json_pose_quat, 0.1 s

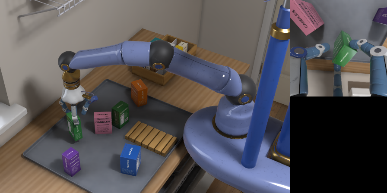R 585 288 136, -1 0 -100, 41 91 -1, 52, tips 0 -30 144, 33 15 146, -32 14 146. Base. Camera -265 1196 1273, 39 -65 -65, -85 -52 1
{"arm": {"position": [0.585, 0.288, 0.136], "rotation": [0.005, -0.208, -0.978, 0.003], "gripper": 0.052, "thumb": [0.000, -0.030, 0.144], "index": [0.033, 0.015, 0.146], "middle": [-0.032, 0.014, 0.146]}, "base": [0.000, 0.000, 0.000]}

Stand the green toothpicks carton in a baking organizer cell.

{"arm": {"position": [0.584, 0.287, 0.140], "gripper": 0.037, "thumb": [0.000, -0.030, 0.145], "index": [0.023, 0.013, 0.144], "middle": [-0.022, 0.013, 0.144]}}
